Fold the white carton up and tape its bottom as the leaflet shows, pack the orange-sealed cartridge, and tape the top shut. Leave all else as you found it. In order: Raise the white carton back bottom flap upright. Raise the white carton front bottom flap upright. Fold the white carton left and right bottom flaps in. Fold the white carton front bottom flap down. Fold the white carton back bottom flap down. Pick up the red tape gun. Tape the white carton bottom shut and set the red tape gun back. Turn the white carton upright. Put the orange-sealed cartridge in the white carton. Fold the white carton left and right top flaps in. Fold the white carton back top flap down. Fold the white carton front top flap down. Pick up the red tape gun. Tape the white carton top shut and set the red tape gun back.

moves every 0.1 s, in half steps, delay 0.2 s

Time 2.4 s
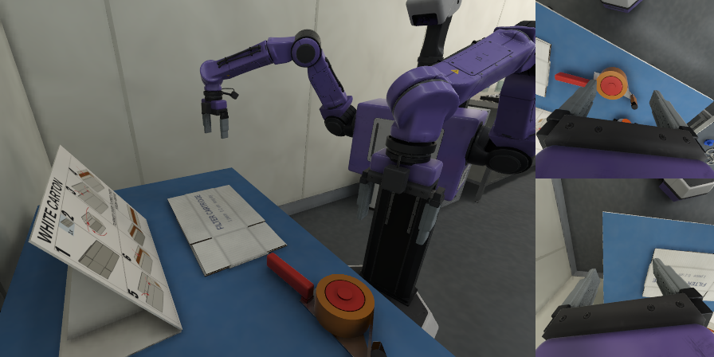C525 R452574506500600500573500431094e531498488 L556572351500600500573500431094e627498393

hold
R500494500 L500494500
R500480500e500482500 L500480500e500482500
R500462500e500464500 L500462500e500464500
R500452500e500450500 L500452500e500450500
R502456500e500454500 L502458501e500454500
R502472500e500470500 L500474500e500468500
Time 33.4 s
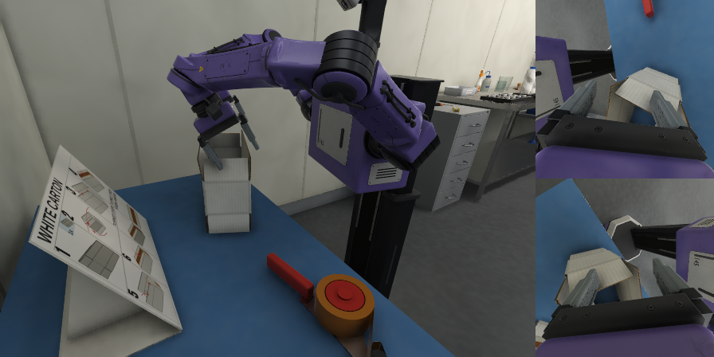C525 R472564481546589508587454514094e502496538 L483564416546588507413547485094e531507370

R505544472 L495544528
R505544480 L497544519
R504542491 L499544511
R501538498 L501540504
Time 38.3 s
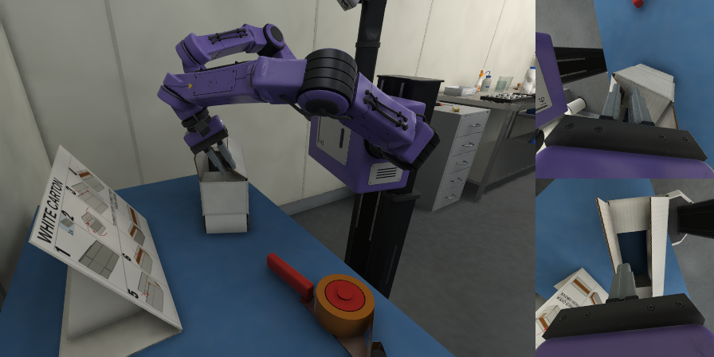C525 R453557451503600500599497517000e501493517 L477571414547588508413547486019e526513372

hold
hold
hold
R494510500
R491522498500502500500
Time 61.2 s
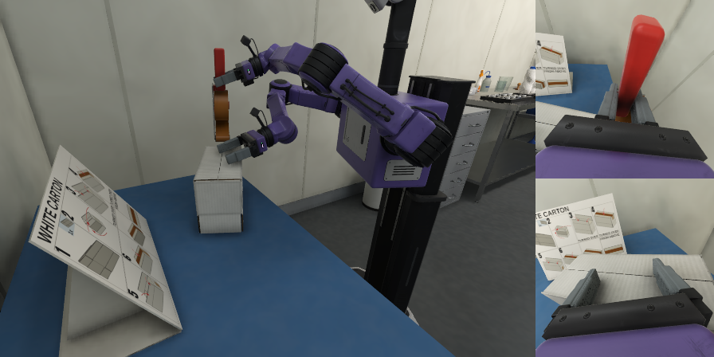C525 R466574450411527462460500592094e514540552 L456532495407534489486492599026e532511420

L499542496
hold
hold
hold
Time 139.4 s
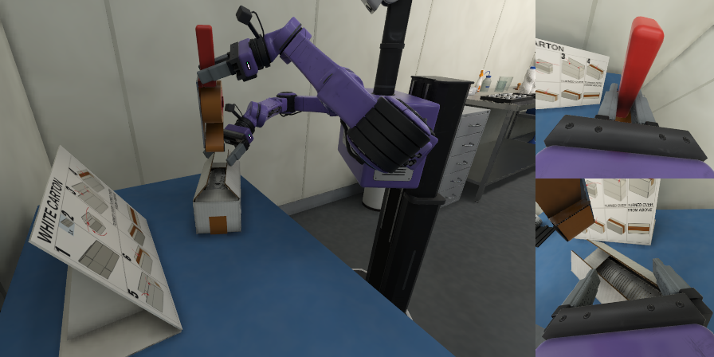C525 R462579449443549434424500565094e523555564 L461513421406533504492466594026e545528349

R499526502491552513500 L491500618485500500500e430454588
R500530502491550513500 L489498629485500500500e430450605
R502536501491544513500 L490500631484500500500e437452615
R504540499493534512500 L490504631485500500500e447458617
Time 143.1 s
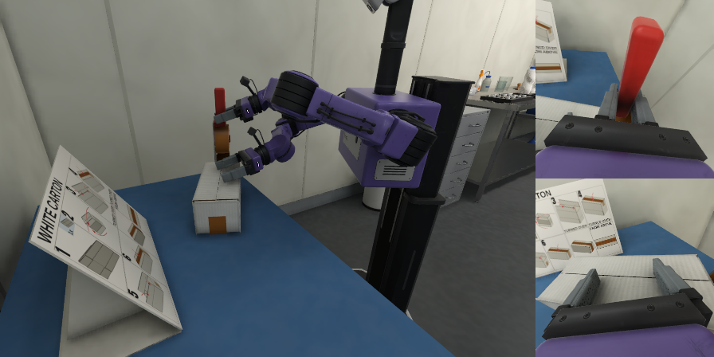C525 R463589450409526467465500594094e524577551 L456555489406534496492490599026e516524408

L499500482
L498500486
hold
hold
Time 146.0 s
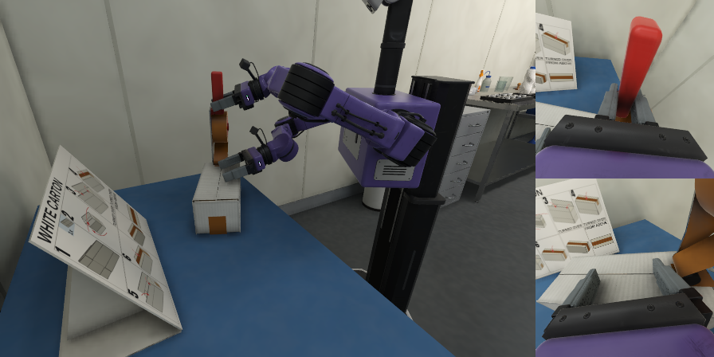C525 R467588450407529478477500597094e522578546 L457541473406534498492484598026e520518391

R534518504500522500500e499512463
R516524500e497500480
R504524501
hold
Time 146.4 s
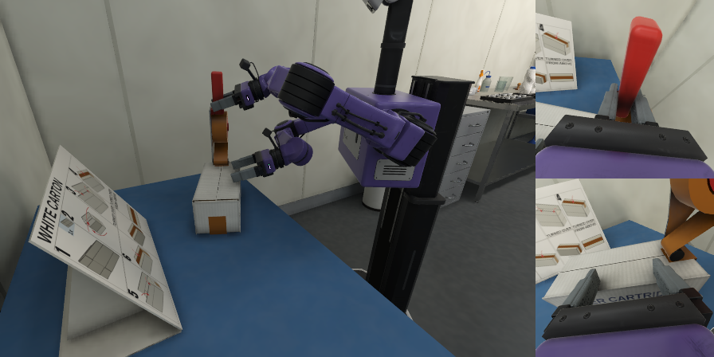C525 R474589451404527491491500600094e522580539 L457541473406533498492484598026e520518391

L496510499500500498500
hold
hold
L496510491501500498500
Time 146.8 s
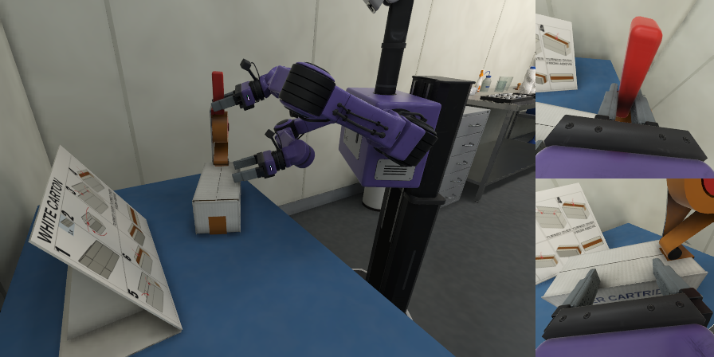C525 R474589451404526492491500600094e521579539 L457541473406533498492484598026e520519391

L496512478503500497500
L497512466506500499500e505512464
L499512455508500498500e508516452
L498512445510500499500e512518443
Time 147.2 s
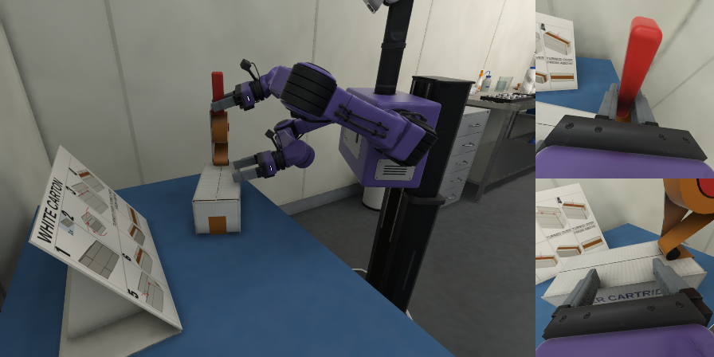C525 R475589451404525492491500600094e521579539 L458541470406533498492481598026e520519388

L498514436510500499500e519518435
L499516430512500499500e525520428
L500518426512500499500e530524424
L501520423514500498500e536528423
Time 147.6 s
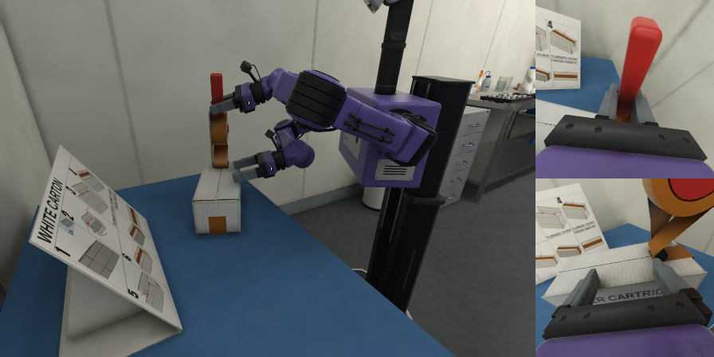C525 R475589451404525492491500600094e522579539 L459541460405532501492473596026e523522376

L501520421512500499500e540530424
R494522500 L501520421512500499500e544532429
L499520422510498499500
L499522424510498499500
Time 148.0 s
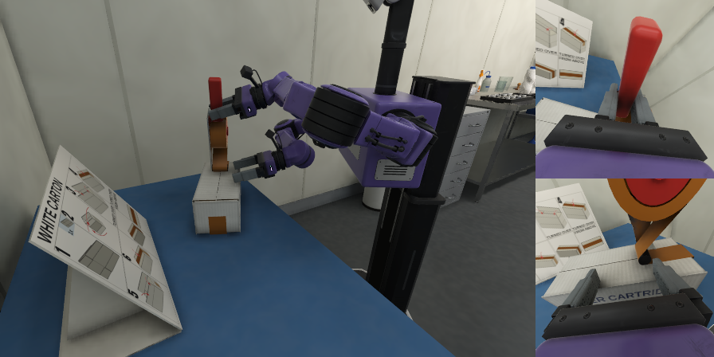C525 R474589451404526492491500600094e521579539 L460542445405530505493461592026e531527362

L501520423510500498500
L501520423510500498500
L501520421510500498500
L501520421512500499500
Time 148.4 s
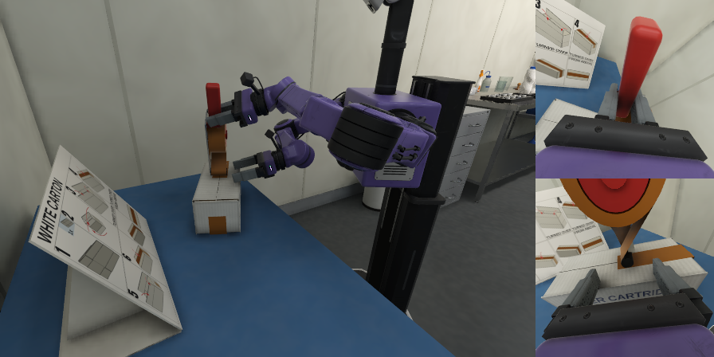C525 R474589451404526492491500600094e521579539 L461543434405529508493454588026e541532350

L501520423512500499500
L501522423510500499500
L501524423510500499500
L502526425510500499500
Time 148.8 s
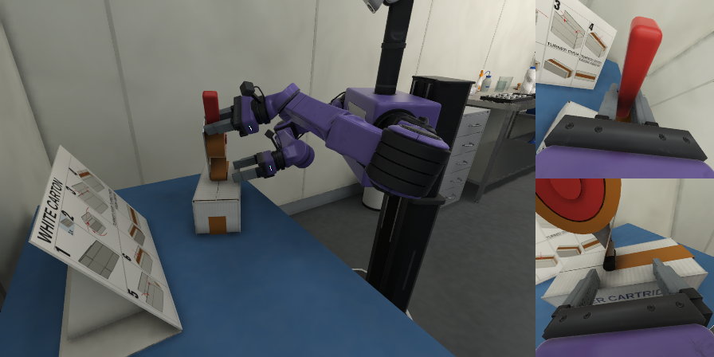C525 R474589451404526492491500600094e521579539 L462545420405528511493445583026e554538341

L502526425510500499500
L502528425510498499500
L501528423508498500500
L499528424508500500500
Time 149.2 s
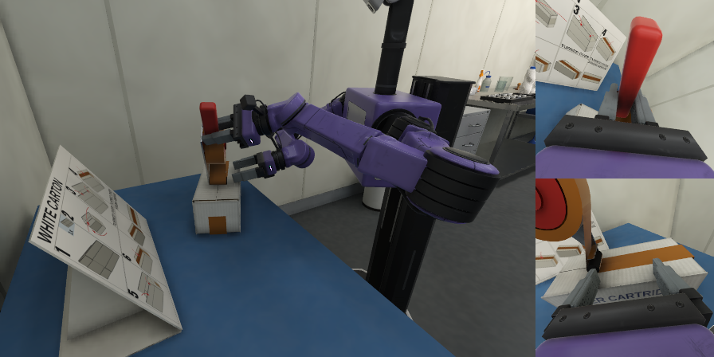C525 R474589451404526492491500600094e521579539 L463547408404526514494436576026e569544336

L499528424508500500500
L501528421508500500500
L501526423508498500500
L502526425506500499500
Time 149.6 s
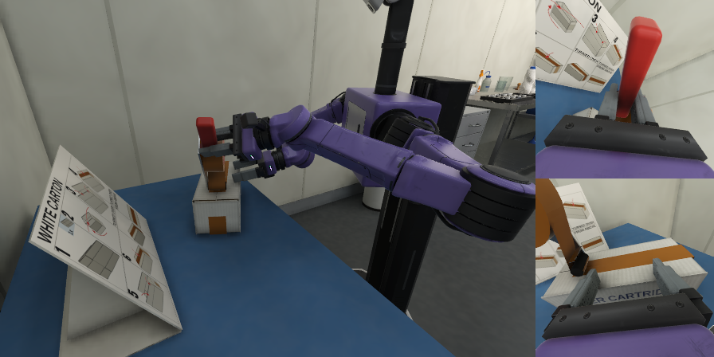C525 R474589451404526492491500600094e521579539 L465551393404523517495427568026e582550334

L501524430506500499500e552508503
L498522436504500499500
L498518445502498500500
L497514455
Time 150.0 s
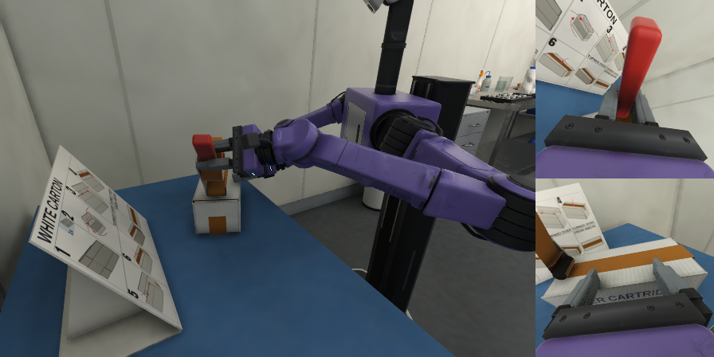C525 R474589451404526492491500600094e521579539 L466553381404521519495422562026e592552334

L496512462498500499500
L496514468496500499500
L496516476
L497510495
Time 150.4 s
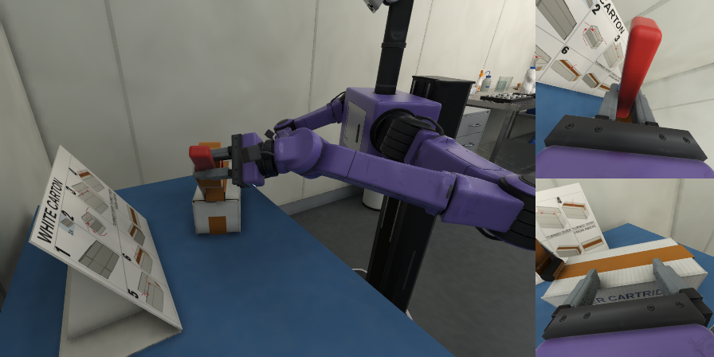C525 R474589451404526492491500600094e521579539 L466555375404522519495422563026e596552335

L498508509
L497506519
L495510522
L495518520
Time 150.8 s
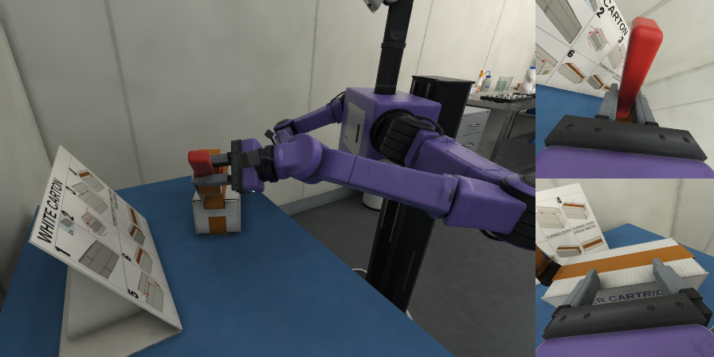C525 R474589451404526492491500600094e521579539 L466557375404522518495424564026e596553335

L496526516
L497532511
L498532509
L497526511508500500500
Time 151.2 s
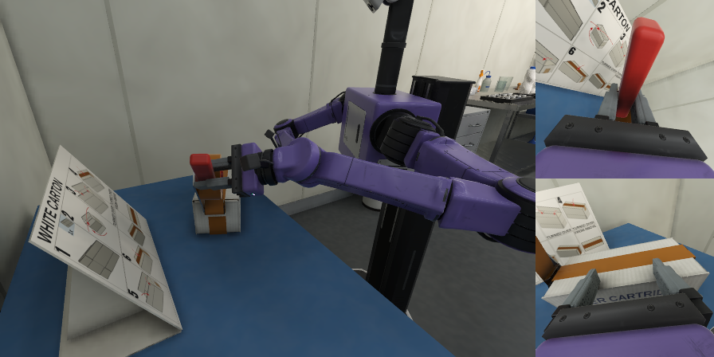C525 R474589451404526492491500600094e521579539 L465561377404522517494425566026e595553335

L497514519504500499500
L495492536491502498500
L493476555479502497500
L493466562475502498500
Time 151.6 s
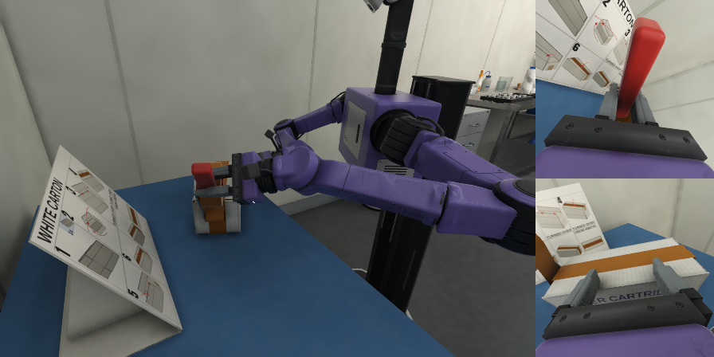C525 R474589450404526492491500600094e521579539 L465564378404523516494428569026e594554335

L493468555479500499500
L494480541491500498500
hold
L495498514508502500500
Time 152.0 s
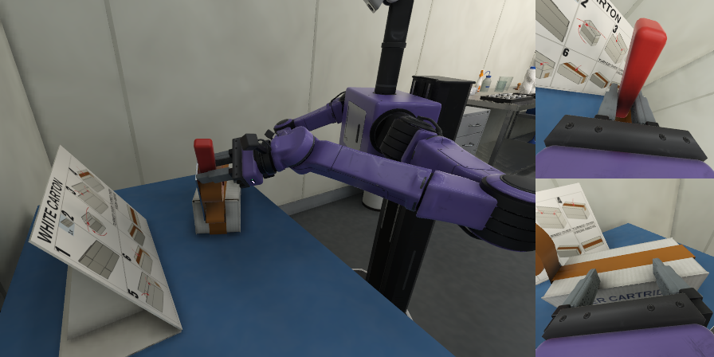C525 R474589451404526492492500600094e521579539 L465559386404527511493442581027e586551334

hold
hold
hold
L499502502
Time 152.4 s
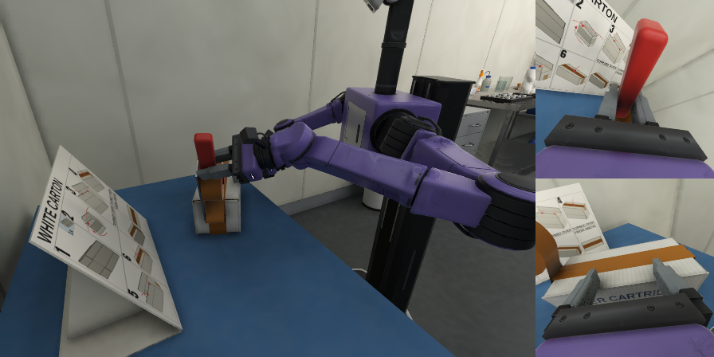C525 R474589451404526492492500600094e521579539 L465559387405527511493443582027e586551334

L499504494
R497516503501498489500 L500506477513500501500
R496508501501496487500e491482506 L500506461513500501500
R494492500502490485500e484456517 L502498450510500499500
R489474499504482483500e481438530 L502484452
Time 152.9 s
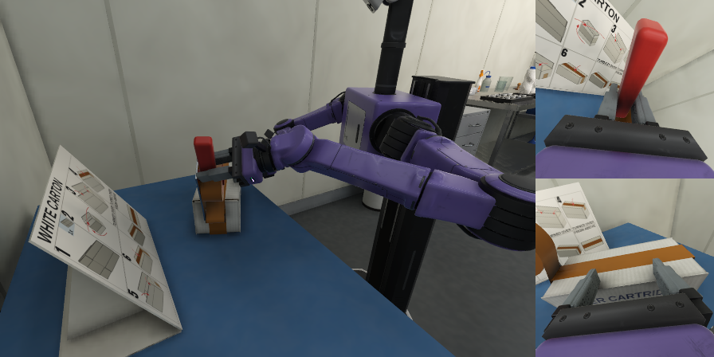C525 R474589451404528491491500600094e521578540 L465560384404527513493439579027e589552334

R479454497505468480500e484420551 L502452468502500500500
R470444497507456480500e493416568 L502422485496500501500
R462442497509442477500e503408584 L500398506492500500500
R459442500511436477500e512418579 L495396520489502499500
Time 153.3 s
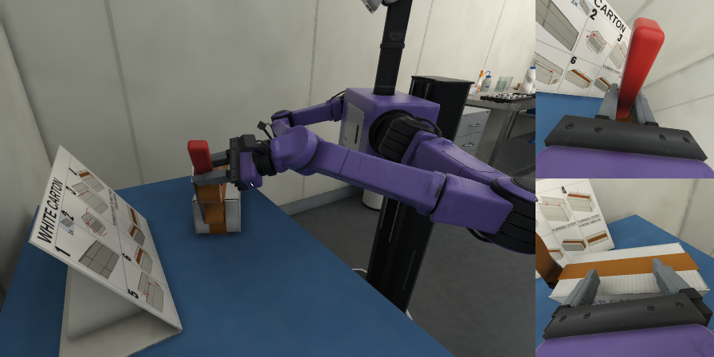C525 R471583450410538477475499597094e518566547 L465553377405527514493438578026e592553335

R465442515508442475500 L484410543484506494500
R480444536506456476500 L475432564479510489500
R499452568505480478500 L465460589473516484500
R514458595505500478500 L457478606470520479500
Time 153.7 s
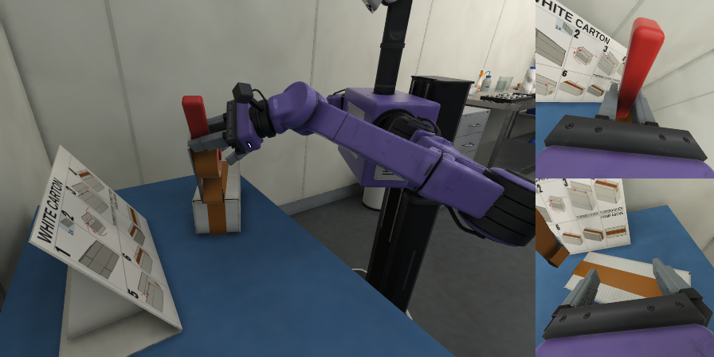C525 R464572453431554451442500582094e521552560 L462537384407534514494449586026e582548334

R525464613505514478500 L453490615467522477500
R531466622507520478500e552470573 L453492615467524475500e368448548
R534468625507522480500e557478570 L453494615467524477500
R535470627507524480500e563478569 L455494615467524475500
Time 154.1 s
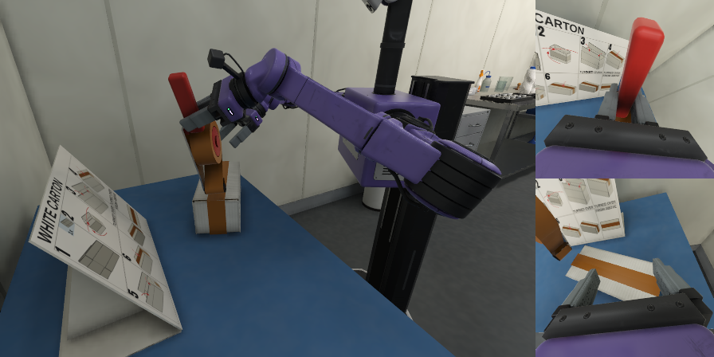C525 R468566470435562456448504585094e529544573 L455535402414549517499466594026e559538339

R535470627507526480500e566474564 L453494615467522477500
R537470627507526478500 L455492615467522475500
R537468627507524478500 L454490613467522477500
R535468627507524478500 L456490612467522475500
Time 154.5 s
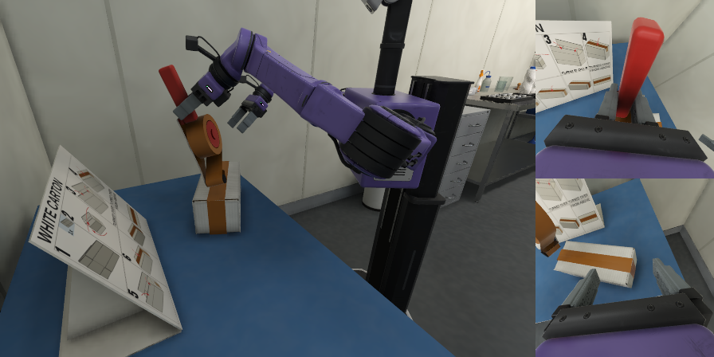C525 R474561492437571468461507592094e540540585 L446535422426565516509486599026e538529354

R537468627509524479500 L456492610467524477500
R537468627509526479500e565492537 L456490610467524477500e431462650
R537468627507526478500e562498532 L457492606467522477500e442474661
R537468627507526478500 L461490597470520479500
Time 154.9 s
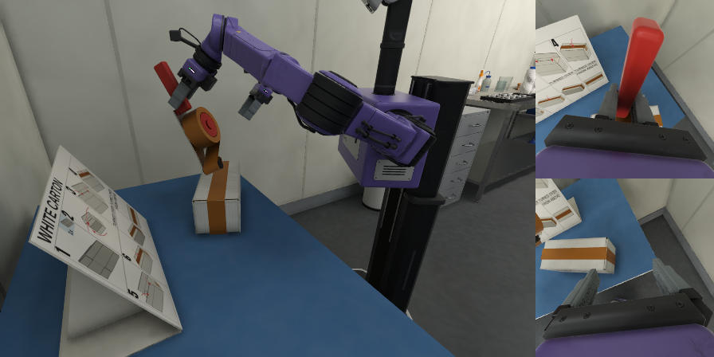C525 R480555514443579480476507597094e553537593 L438534441439578511523505597026e524519377

R537466627507524478500 L470494578475516484500
R538466626509524479500 L478494553483510490500
R538466624509524479500 L490496525
R537466623507526480500 L495496505498502499500
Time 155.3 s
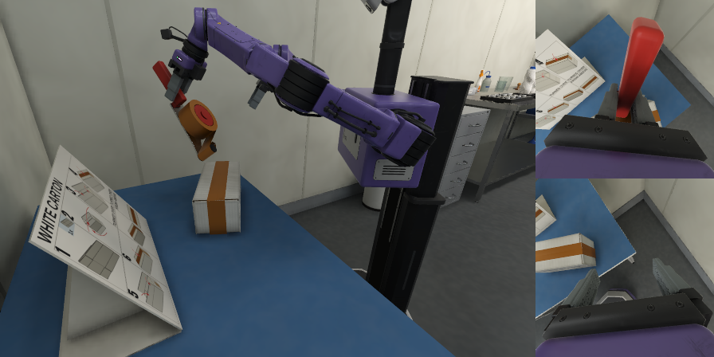C525 R486549536451587490491506599094e564537598 L432533457449586503534517592026e519516403

R536468619507524480500
R535470611507522480500
R527476590506518484500 L502498500500500498500
R519482565505514488500
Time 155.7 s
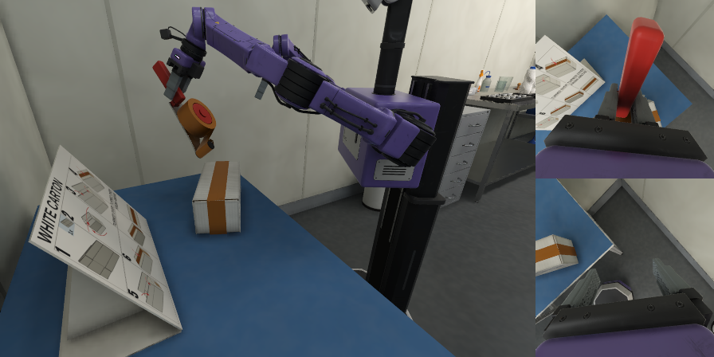C525 R493544557461592500506503600094e571538600 L431533457449586503535518592026e519516406

R511490536
hold
hold
L504498499498500499500
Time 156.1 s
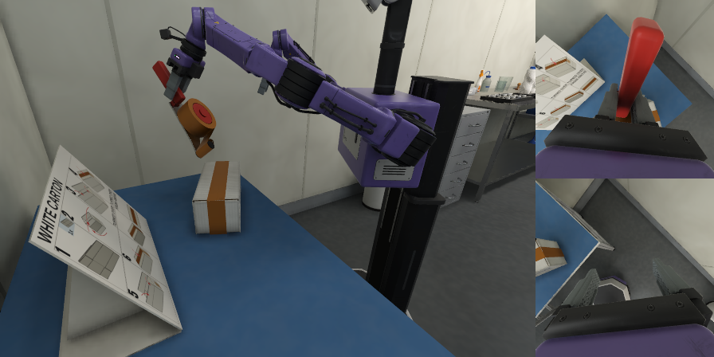C525 R495542565466594504512500599094e573537600 L431533458449586503535518592026e519516406

hold
hold
B501500501
B505500510
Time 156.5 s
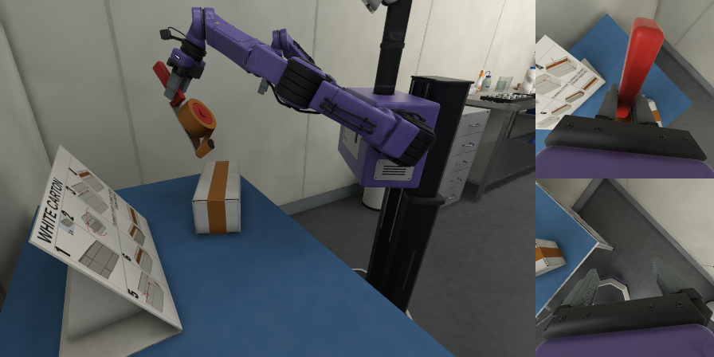C525 R495542565466594504512500599094e572537600 L431533458450586502535519592026e519516407

R500500500 B514500527
L497500497 B524501547
R490502494 L494504491 B531502561
B533502567
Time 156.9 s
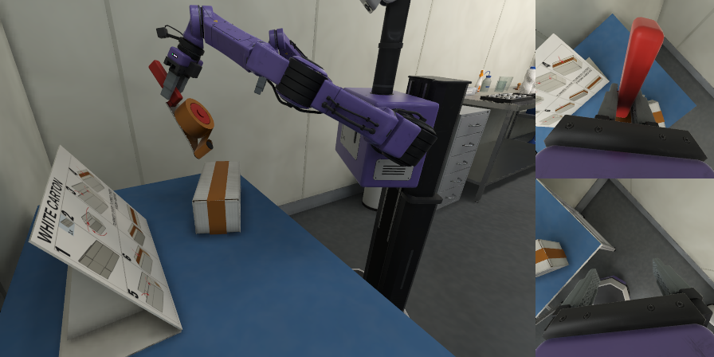C525 R485541559465594502505500600094e559537598 L428532447449586498529519594026e518516401

L500500492 B532502562
B527502552
B518501536
L508492506 B508501516
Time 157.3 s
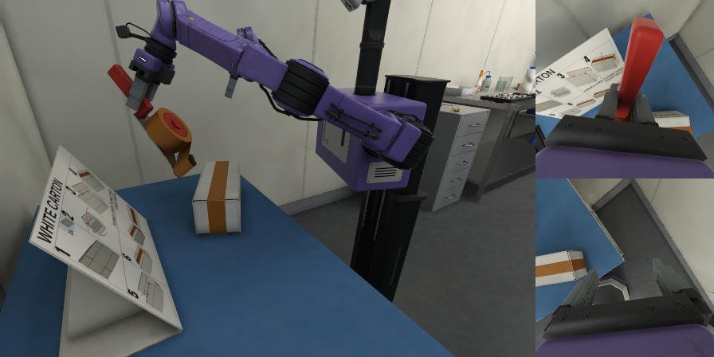C525 R456542534466594496487500599094e523537587 L420533414451586490512518598026e518516386

R508498506 L507494511
L507492511
hold
hold
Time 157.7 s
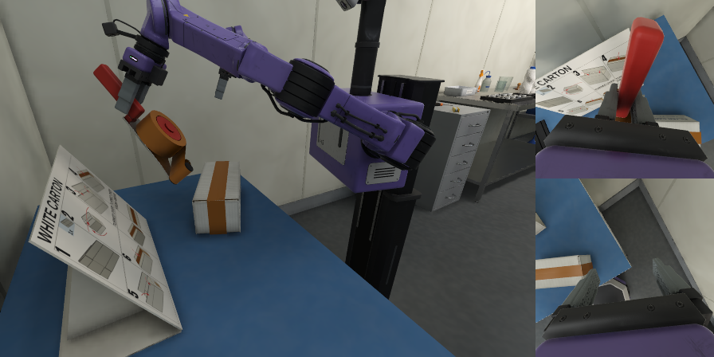C525 R453541531466594495485500599094e518537585 L420533410451586488510519598026e518516384

hold
hold
hold
hold
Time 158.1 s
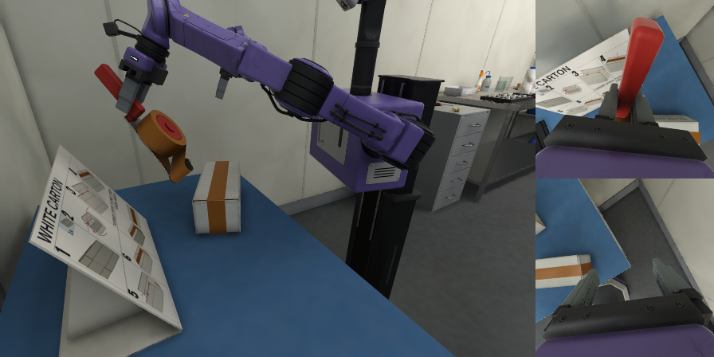C525 R453542531466594495485500599094e518537585 L419533410451586488510519598026e518516385

hold
hold
L518504491499502496500 B500500500
L537510482496506493500
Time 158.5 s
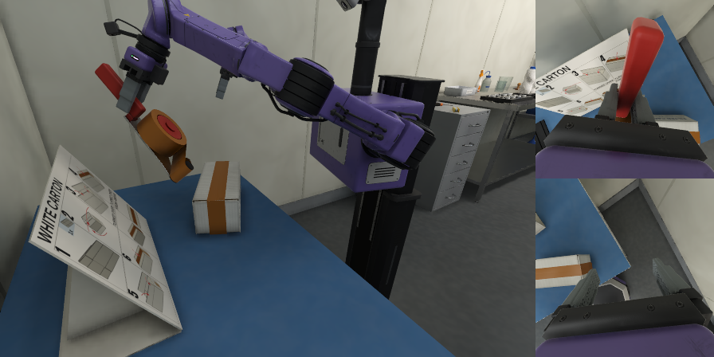C525 R453542531466594495485500599094e518537585 L420533410451586488510519598026e518516385

L568522466495510489500
L591532454492514484500
L609540443491516480500
L617544441490518478500e561514398
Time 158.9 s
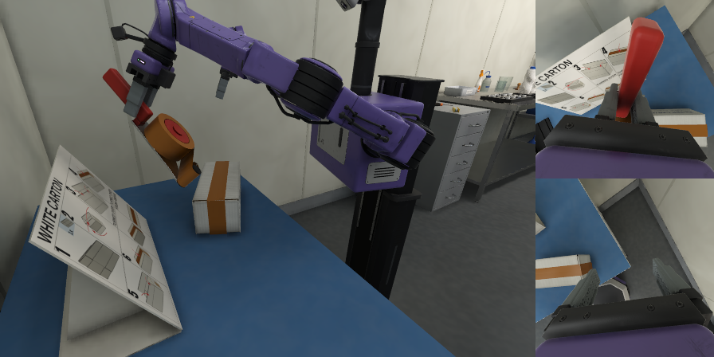C525 R453542531466594495485500599094e518537585 L429536405454588488515521596026e523516372

L617544441490516478500
L617546441490516478500
L617544441490518478500
L619544441490518478500
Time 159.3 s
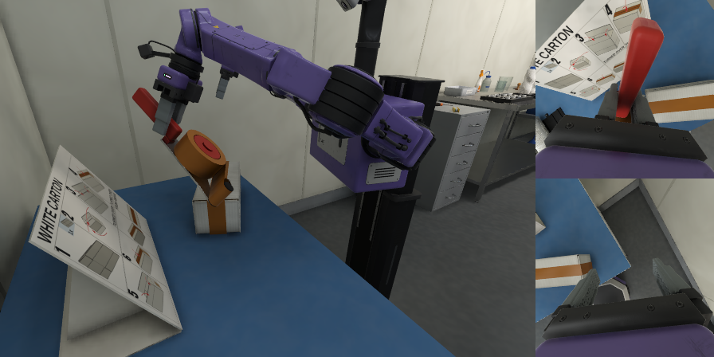C525 R453542531466594495485500599094e518537585 L449544395463592486528525593026e534519355

L619544441490518478500e576524433
L619544439488516476500
L617544439488518476500
L617544439488518476500
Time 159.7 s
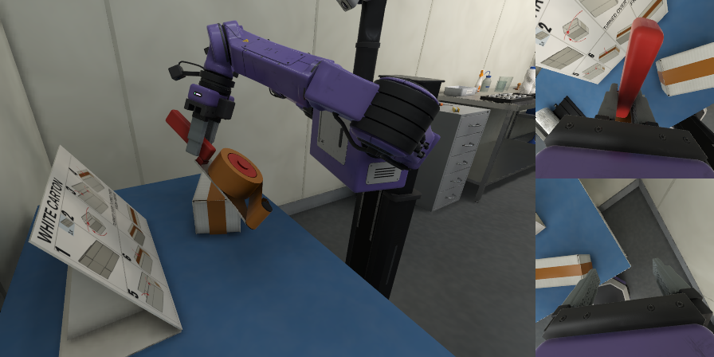C525 R453541531466594495485500599094e518537585 L469553384472595484541526587026e548523342

L617544441490518478500
L617542441490516478500
L617542439488516478500
L617542439488518478500
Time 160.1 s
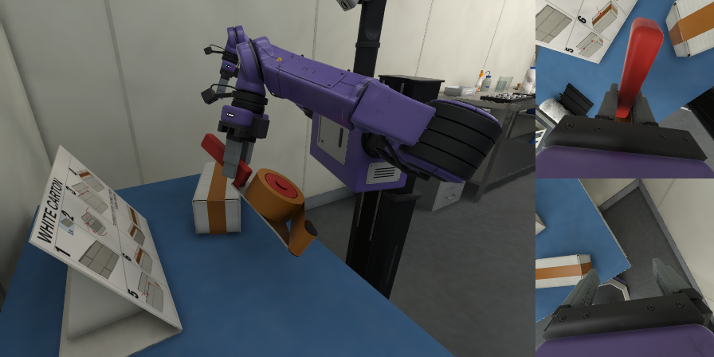C525 R453542531466594495485500599094e518537585 L489561374481596481553527581026e564528334

L615544442488518476500
L609548443490516476500
L593562453491514473500
L572578465493514473500
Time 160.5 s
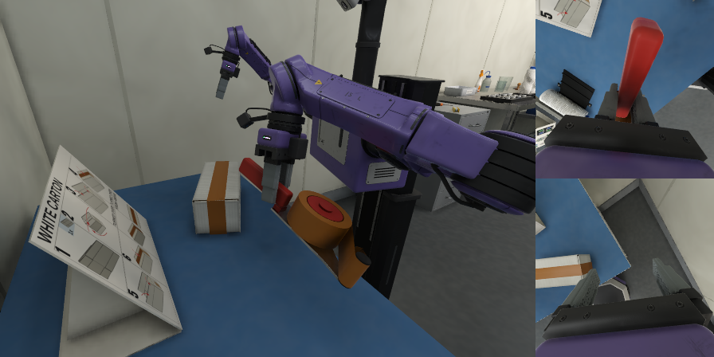C525 R453541531466594495485500599094e518537585 L509569363490596476564525573026e581537330

L545600480496512470500
L525616492498510468500
L514626498499508465500
L510626499500508467500
